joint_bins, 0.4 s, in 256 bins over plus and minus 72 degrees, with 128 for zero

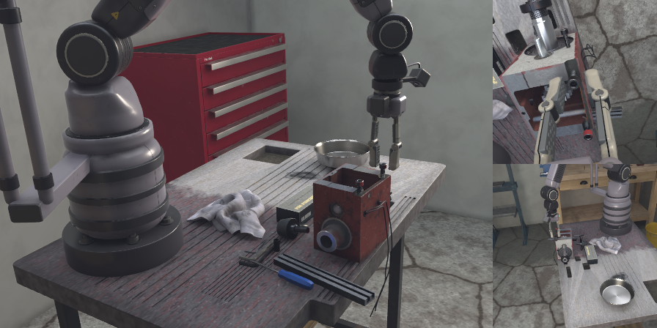R joints -1 45 104 1 31 -57, 446 7 149, 0 1 -100, 84 -55 0, 20. Camera 289 -806 441, -8 94 -34, 100 6 -6

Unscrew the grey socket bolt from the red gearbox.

128 128 128 128 128 219 56
